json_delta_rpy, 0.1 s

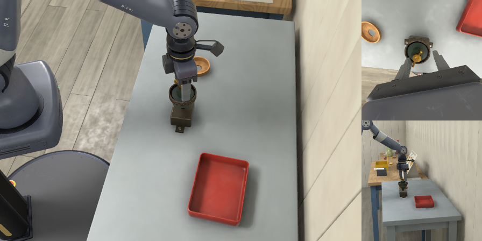R 508 -93 144, 0 -1 -100, 0 -100 1, 58. Camera 339 -721 904, 15 56 -81, 96 -26 -1

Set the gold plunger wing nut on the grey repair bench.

{"arm": {"position": {"x": -5.9, "y": -6.5, "z": 0.3}, "rotation": {"roll": 0.3, "pitch": -0.3, "yaw": 0.0}, "grip": 0.42}}
